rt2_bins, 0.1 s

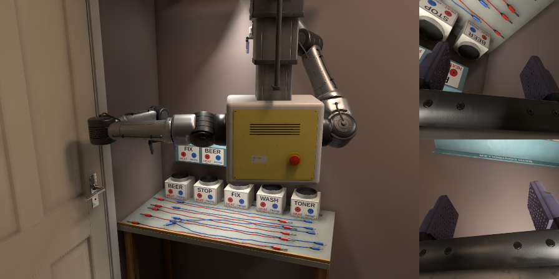R 517 9 791, 0 0 -100, 0 100 0, 94. L 410 447 355, 22 -5 -97, -15 98 -9, 94. Base. Camera -1230 137 838, 96 6 -26, 6 -100 -1

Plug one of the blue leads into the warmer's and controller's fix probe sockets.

0 123 129 126 128 128 126 0 130 128 126 127 128 131 0 128 128 128
